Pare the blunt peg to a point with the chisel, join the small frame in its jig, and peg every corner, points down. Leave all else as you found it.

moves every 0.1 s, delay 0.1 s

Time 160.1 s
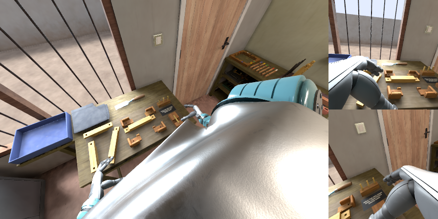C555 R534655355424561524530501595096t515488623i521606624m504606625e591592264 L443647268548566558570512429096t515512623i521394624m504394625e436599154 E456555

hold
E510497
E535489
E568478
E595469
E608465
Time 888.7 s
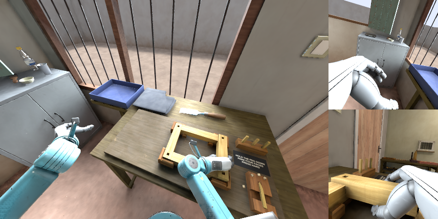C543 R570633308550570550586465463027t515520623i523568626m505558624e557615229 L409596327509557581599500489056t515489624i521418626m504418626e390596231 E491543

R500500501499500505500t500477501i499514500m500525501
R499500500500500505500t499478500i499508500m500515501
R499500500500500505500t497482499m499503501
R499501500500500505500t496486498
R499500500500500505500t495491498
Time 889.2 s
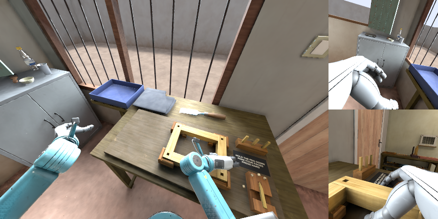C543 R570632308544575550589473463071t518498624i522584626m504585625e556615228 L409596327509557581599500489056t515489624i521418626m504418626e390596231 E491543

R499499500501500506500t495496499e503500500
R500497500502500508500t495500500
R500493500504501510500t499508501e504500500
R499490500504501510500t501512502
R499492500502500506500t502512501
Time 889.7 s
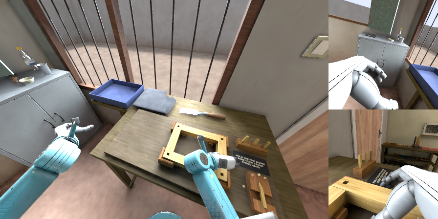C543 R569631308533578553591488461072t513497624i521584626m504585626e557615228 L409596327509557581599500489056t515489624i521418626m504418626e390596231 E491543

R500497500t502509501
R501500500500500500500t501506500
hold
R500500500
R500498500501500500500 L500500499500501500500
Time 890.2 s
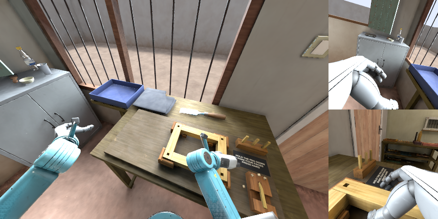C543 R569629308530579554592491461060t515509625i521584626m504585626e557615228 L409596327509557581599500489056t515489624i521418626m504418626e390596231 E491543

R499493499504500500500 L501500498500503500500
R499486498507499499500 L503501496500506500500
R499478496511499498500 L504501494500510500500
R499472496514499498500 L505501493500514500500
R498470495515498498500e509498491 L506501491500517500500
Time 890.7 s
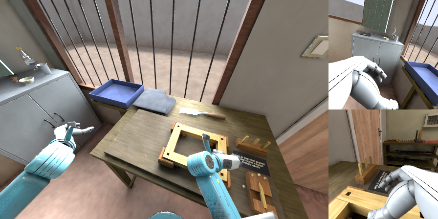C543 R569622307531571563592495461060t515509625i521584626m504585626e558615225 L411596325518557580598500478056t515489624i521418626m504418626e387593227 E491543

R498472496514498498500e510498493 L507501491500518500500
R499478497511499498500e507499495 L508501490500519500500
R500486499507500499500 L508501490500519500500
R500494500504500500500 L508501491500519499500
L508501491500519499500
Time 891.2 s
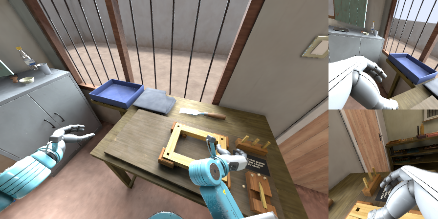C543 R568610306531557576593500462060t515509625i521584626m504585626e561614222 L416597320543557570585501447056t515489624i521418626m504418626e375579215 E491543

L508501491500518500500e483458492
L508501491500518500500e485458496
L508501492500519500500
L509501492500519500500
L509501492500519500500
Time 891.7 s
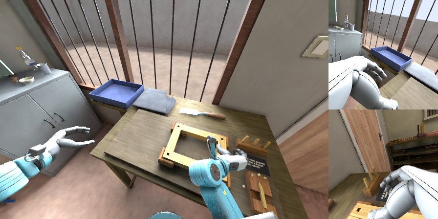C543 R568610306531556577593500463060t515509625i521584626m504585626e561614222 L421597314564557552563500422056t515489624i521418626m504418626e367558211 E491543

L509501491500519500500
L508501492500519500500
L510501492499519500500
L509501492499519500500
L509501492500517500500
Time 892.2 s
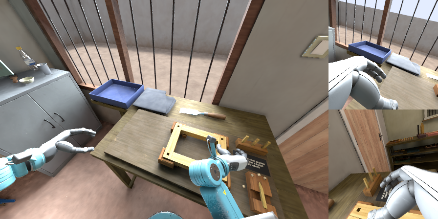C543 R568610306531556577593500463060t515509625i521584626m504585626e561614222 L426598309577558527533500405056t515489624i521418626m504418626e364543215 E491543

L508501493500515500500
L506501495500512500500
L504500497500509500500
L503500498500505500500
hold
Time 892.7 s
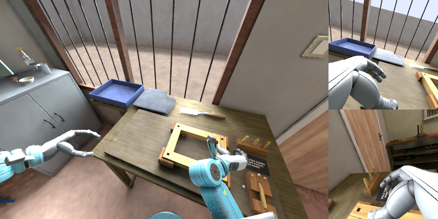C543 R568610306531556577593500463060t515509625i521584626m504585626e561614222 L429598305581558509511500401056t515489624i521418626m504418626e364536221 E491543

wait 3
B500500499
B498502492
B495506478
B492510463
B489513450
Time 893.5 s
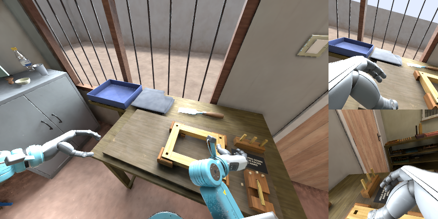C543 R568610306531556577593500463060t515509625i521584626m504585626e561614222 L430598305581558508510500401056t515489624i521418626m504418626e364536222 E491543

B487515440
B485517433
B485519429
B485519430
R499500500 B486517435
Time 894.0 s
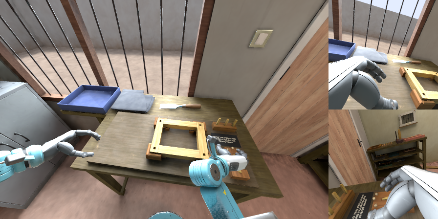C543 R568610306531556577593500463060t515509625i521584626m504585626e561614222 L430598305581558508510500401056t515489624i521418626m504418626e364536222 E491543

B488514443
L500500500 B490512454
B493508468
B496504483
hold
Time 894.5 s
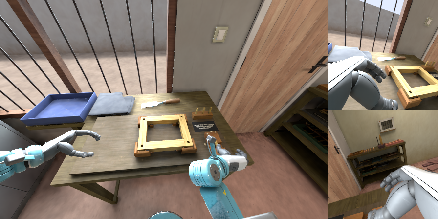C543 R568610306531556577593500463060t515509625i521584626m504585626e561614222 L430598305581558508510500401056t515489624i521418626m504418626e365536222 E491543

hold
hold
hold
hold
R499499506500499500500t500501500i500498500m500497500
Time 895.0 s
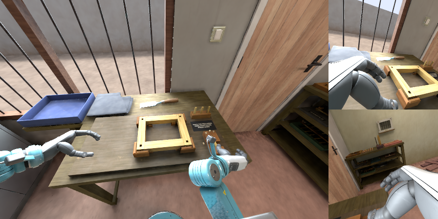C543 R568610306531556577593500463060t515509625i521584626m504585626e561614222 L430598305581558508510500401056t515489624i521418626m504418626e364536222 E491543

R497498513501497500500t500507500i500492500m500491500
R494497523501494500500t500511500i500488500m500488500
R492496532502492500500t500511500i500488500m500487500
R489495541503490500500t500511500i500494500m500494500e501503530
R487494547503488499500t500503500i500495500m500495500e503502535
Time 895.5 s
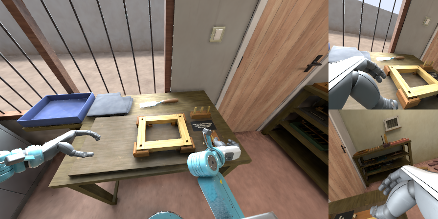C543 R565608318524554580596501471036t515520625i521571626m504571626e560615228 L430598305581558508510500401056t515489624i521418626m504418626e364536222 E491543

R487494550503487499500t500504500e503501536
R487493550503487500500t500502499i500497499m500498499e504499536
R487493549503487500500t501509498i499493499m500496499e514495540
R487494550503488500500t500502500i500499500m500499500e522491544
R488497549502488500500i500501500e521489542
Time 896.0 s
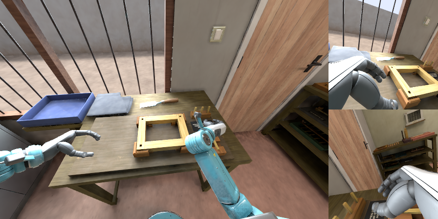C543 R558605344506550587600501493022t516528624i521565625m504566625e563615248 L430598305581558508510500401056t515489624i521418626m504418626e364536222 E491543

R489500547502489500500e512490534
R491505540502491500500e504493524
R493509532502494500500e501494517
R496511522501496500500e500496510
R498510513
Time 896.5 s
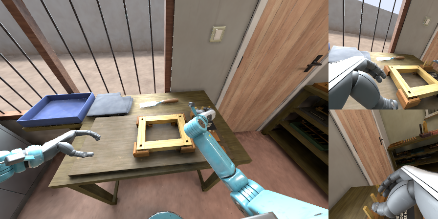C543 R552607365493547588600500508025t515526625i521567625m504567625e568610264 L430598305581558508510500401056t515489624i521418626m504418626e364536222 E491543

R499506505
hold
hold
R500500500
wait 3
R499500500
hold
hold
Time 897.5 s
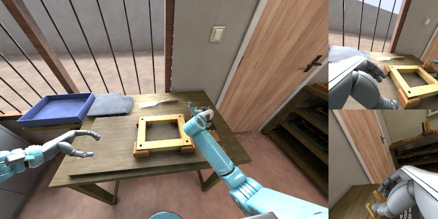C543 R552609367492547588600500509025t515526625i521567625m504567625e568610265 L430598305581558508510500401056t515489624i521418626m504418626e364536222 E491543

hold
R499505504503500500500
R499510508506501500500
R498518513510501501500
R497522517513501502500
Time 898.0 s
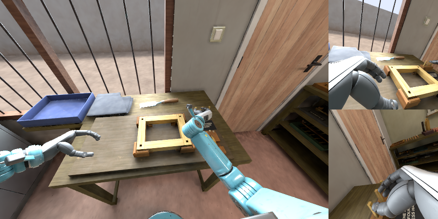C543 R551612370493542591600500508025t515526625i521567625m504567625e567610265 L430598305581558508510500401056t515489624i521418626m504418626e364536222 E491543

R497521519511501501500
R498515519507501501500
R499509515504500501500
R499505510
hold
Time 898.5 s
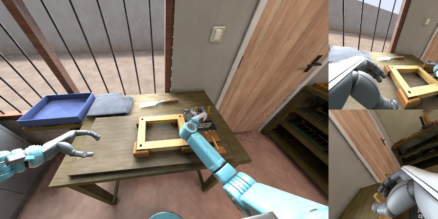C543 R550619379493528596600501507025t515526625i521567625m504567625e564609269 L430598305581558508510500401056t515489624i521418626m504418626e364536222 E491543

R500500501
hold
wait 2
Rt500506500i500496500m500495500
hold
Rt500506500i500496500m500494500
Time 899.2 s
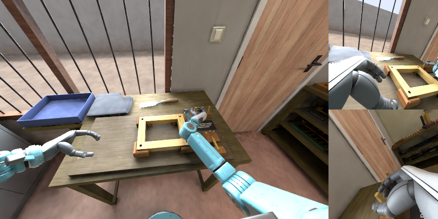C543 R550619379493528596600501507023t515527625i521566625m504566626e563608270 L430598305581558508510500401056t515489624i521418626m504418626e364536222 E491543

Rt500505500i500496500m500494500
Rt500505500i500496500m500494500
Rt500505500i500496500m500494500
Ri500496500m500499499
Rt500500499i500496500
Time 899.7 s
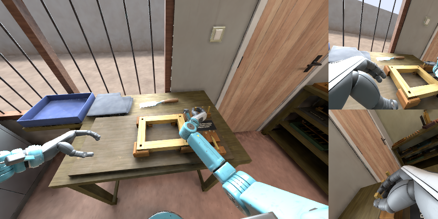C543 R550619379493528596600501507008t515535625i521560625m504558626e563608270 L430598305581558508510500401056t515489624i521418626m504418626e364536222 E491543

Ri500495500
Rt500507498i500498499m500496499
Rt501517495i499494497m501494498
Rt502525491i499490495m501492497
Rt502524491i499487495m501491497
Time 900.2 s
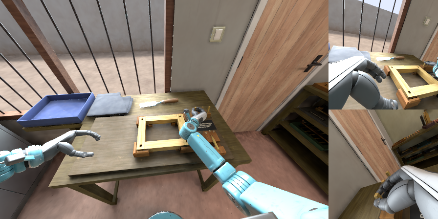C543 R550619379493528596600501507006t515536624i521557625m504557626e563608270 L430598305581558508510500401056t515489624i521418626m504418626e364536222 E491543

Rt502522491m500491496
hold
Ri499486494
hold
hold
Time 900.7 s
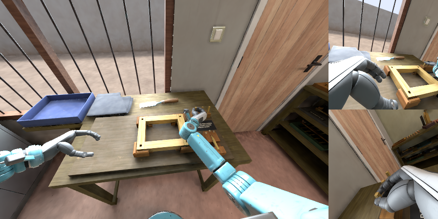C543 R550619379493528596600501507004t515538624i521557625m504557626e563608270 L430598305581558508510500401056t515489624i521418626m504418626e364536222 E491543

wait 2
R500498500
R500496500
R500490500
R500483500
R498476500500499500500e504498504
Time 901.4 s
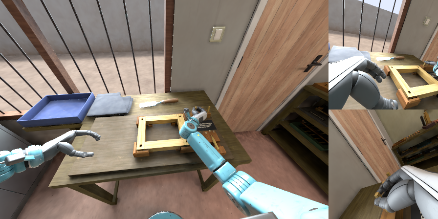C543 R550617379493528596600501507004t515538624i521557625m504557626e563608270 L430598305581558508510500401056t515489624i521418626m504418626e364536222 E491543

R495473500500497500500e506498504
R490474499500494499500
R483479497500490500500
R476487495500486500500
R471494495501483500500
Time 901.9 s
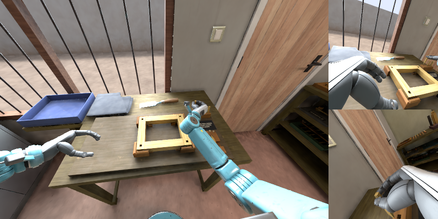C543 R546605379485528595599501516004t515538624i521557625m504557626e566608270 L430598305581558508510500401056t515489624i521418626m504418626e364536222 E491543

R469498495501482500500e513500496
R468500495500481500500
R467501495500480500500
R467501495500480500500
R468500495500480500500
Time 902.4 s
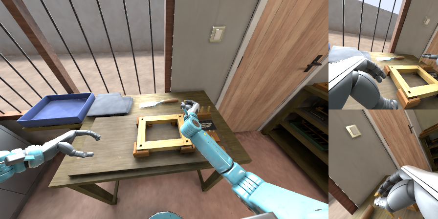C543 R528603376455528585588500547004t515538624i521557625m504557626e571608269 L430598305581558508510500401056t515489624i521418626m504418626e364536222 E491543

R467499495500480500500e513494507
R467500495500481500500e513492510
R467500496500481500500
R467500496500480500500
R467500496500480500500
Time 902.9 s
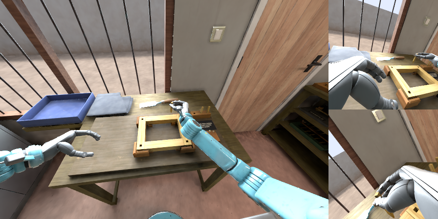C543 R510603373429528565567500574004t515538624i521557625m504557626e576605272 L430598305581558508510500401056t515489624i521418626m504418626e364536222 E491543

R467500496500480500500
R466500497500481500500
R466500497500481500500e504481524
R466500496500480500500
R466500496500480500500
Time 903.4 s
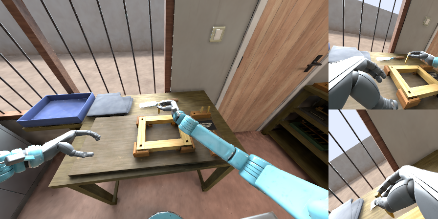C543 R491603370411527536537500593004t515538624i521557625m504557626e578598282 L430598305581558508510500401056t515489624i521418626m504418626e364536222 E491543

R466500497499480500500
R466500497499481500500
R468501497500482500500
R472503497500485500500
R480505499500489500500
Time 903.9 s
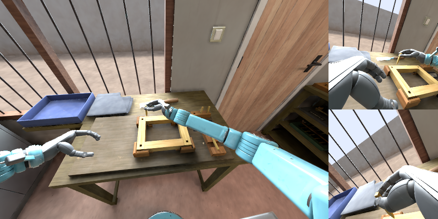C543 R473604366404527503503500600004t515538624i521557625m504557626e575585297 L430598305581558508510500401056t515489624i521418626m504418626e364536222 E491543

R487505499500492499500
R493505499
R497504500500498500500
hold
hold
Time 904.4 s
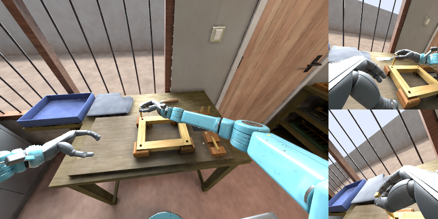C543 R466606365404527491491500600004t515538624i521557625m504557626e570578302 L430598305581558508510500401056t515489624i521418626m504418626e364536222 E491543

hold
R500503499
R500507499501500499500
R500510499
R500512500501500500500
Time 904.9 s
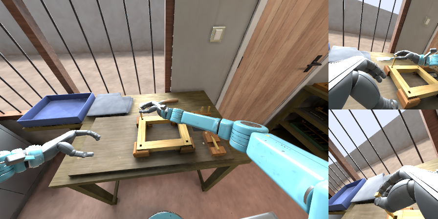C543 R466608365404528491490499600004t515538624i521557625m504557626e569579302 L430598305581558508510500401056t515489624i521418626m504418626e364536222 E491543

R500514500
R500514499
R500516500
R501521500
R501526499t499521492m501491496
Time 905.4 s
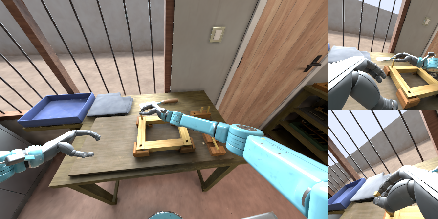C543 R466613366404526491490498599004t519538624i522557625m504557625e566582301 L430598305581558508510500401056t515489624i521418626m504418626e364536222 E491543

R501528499t497522491i498487494
R500520499
R502522499
hold
R502517498499501497500
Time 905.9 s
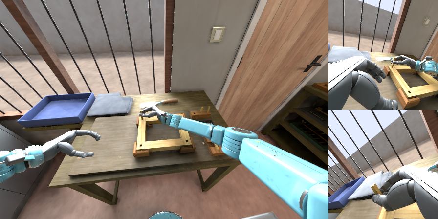C543 R466618366404526491490497599003t524540624i520559625m505557625e563584300 L430598305581558508510500401056t515489624i521418626m504418626e364536222 E491543

hold
hold
hold
R503517498
R503521498498500497500
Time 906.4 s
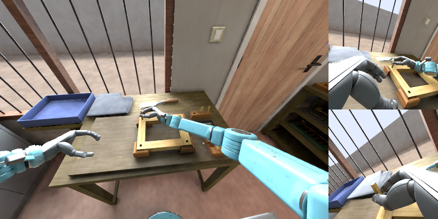C543 R466619366404527491490497599003t524540624i520559625m505557625e563585299 L430598305581558508510500401056t515489624i521418626m504418626e364536222 E491543

R504525498
R504525498
R504526497498501496500
R504526497
R504527497
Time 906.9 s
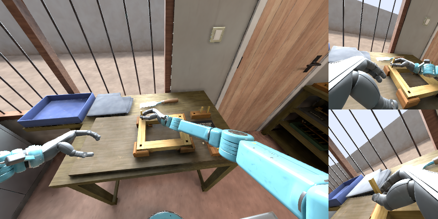C543 R466623366404526491490497599002t525541623i520559625m505557625e560586299 L430598305581558508510500401056t515489624i521418626m504418626e364536223 E491543

hold
hold
R504514497t495514494i500488496m499494497
R503503497t498505498i500496499m500498499
R503502498t500499500i499500500m500500499
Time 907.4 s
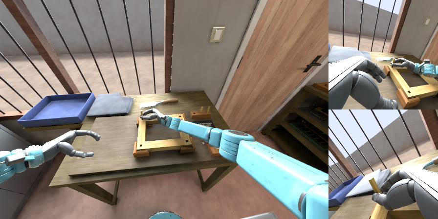C543 R466623366404528492490497599002t525541623i521560625m505557625e561586298 L430598305581558508510500401056t515489624i521418626m504418626e364536222 E491543

R502502498498500498500t500498500i500501499m500500499
R502502499t500498500i500501499m500501499
Rt500497500i500501499m500501499
Rt498493501i500505500m500504500
Rt494486501i500511500m499511500
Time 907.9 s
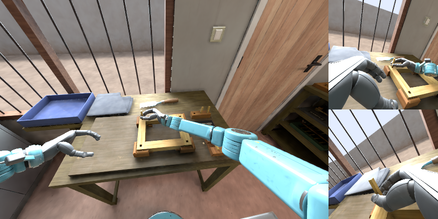C543 R467623365405529491490499600009t526538623i520563625m506561625e563585299 L430598305581558508510500401056t515489624i521418626m504418626e364536222 E491543

Rt492487501i501509500m499513500
Rt493491500i501504500m498512500
Rt495496500i501499500m498509500
R502500501m498506501
R505494500
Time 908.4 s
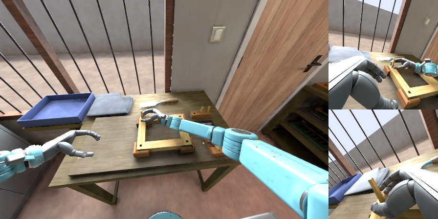C543 R467623365405530491491500600034t517524624i521571625m504575624e563585299 L430598305581558508510500401056t515489624i521418626m504418626e364536222 E491543

R508486501500500499500m500497501
R510480501500500496500t499500500m501495500
R508475501500500493500m501495500
R506472501501500490500
R502473501501500487500
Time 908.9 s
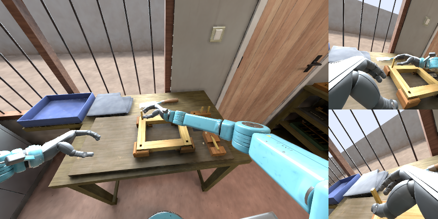C543 R471614365407537491491500600032t515523624i521571625m504571625e571579302 L430598305581558508510500401056t515489624i521418626m504418626e364536222 E491543

R497476502501499484500m500499500e500447523
R492480504501499483500e489443522
R490484505501500485500e481449517
R491488504501500488500
R493492503501500491500
